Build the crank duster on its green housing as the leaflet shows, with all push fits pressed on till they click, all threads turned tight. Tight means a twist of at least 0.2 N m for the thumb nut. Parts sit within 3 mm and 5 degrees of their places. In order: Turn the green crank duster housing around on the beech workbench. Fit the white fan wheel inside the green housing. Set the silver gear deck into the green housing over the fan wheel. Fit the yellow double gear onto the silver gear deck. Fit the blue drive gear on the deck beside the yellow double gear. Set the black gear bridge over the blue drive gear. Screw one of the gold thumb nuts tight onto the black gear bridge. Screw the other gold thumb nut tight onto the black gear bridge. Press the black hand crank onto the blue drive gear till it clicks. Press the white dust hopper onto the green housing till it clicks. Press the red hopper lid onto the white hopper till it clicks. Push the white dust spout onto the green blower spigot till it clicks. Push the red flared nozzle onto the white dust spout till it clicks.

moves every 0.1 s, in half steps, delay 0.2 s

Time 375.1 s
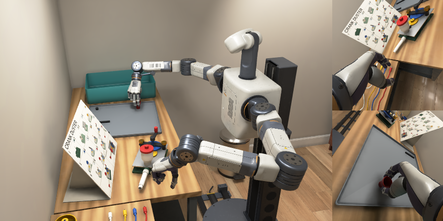C527 R451723710500600500484500401026t515526624i524567626m506567625r490540564l479539558e531671725 L495698487500600500582500443040t514481625i524426626m506425625r490460566l478461560e592664457

Rm500497499l501501498
Rt501508499r500501498l501501498
R500498500r500501498l500501498
R500484500r500501498
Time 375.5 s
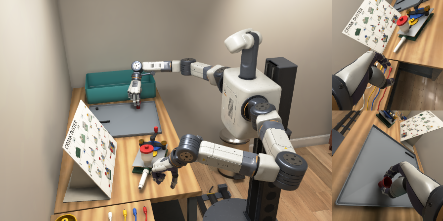C527 R451723710500600500484500401026t515525624i524566626m506566625r490540561l479540555e531671725 L495698487500600500582500443040t514481625i524426626m506425625r490460566l478461560e592664457

R500464497t501508498r500501498l500500498
R503438491
R504418484r500501499
R505404480m500497499r500501499l500501499
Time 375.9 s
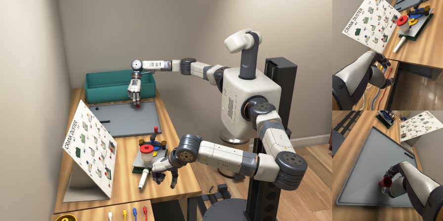C527 R451717710500600500484500401026t515525625i524566626m506566625r490541559l478541553e531669726 L495698487500600500582500443040t514481625i524426626m506425625r490460566l478461560e592664457

R505400474i499495498
R507400466e493474499
R510404454t501509498r500501499e491474497
R513416439e494480497
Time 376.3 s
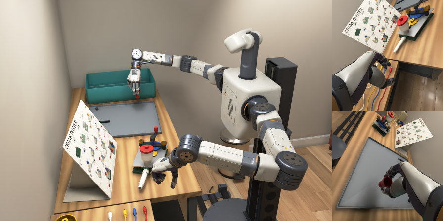C527 R452697705499600500484500401026t515525624i524566625m506566625r490542557l478542552e531664726 L495698487500600500582500443040t514481625i524426626m506425625r490460566l478461560e592664457

R517434423i500494499
R519454409
R522470400r499500499l500500499
R523486396m500496499
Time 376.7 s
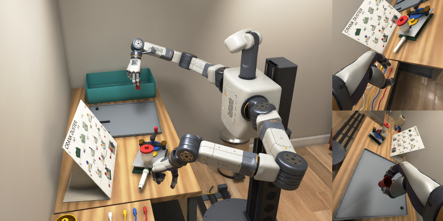C527 R455680690499600500484500401025t515526624i524566625m506566625r490543557l478542552e529661725 L495698487500600500582500443040t514481625i524426626m506425625r490460566l478461560e592664457

R522496395
R522500395e484498491
R522500395e480496487
R523500396e475496482 Le499498499
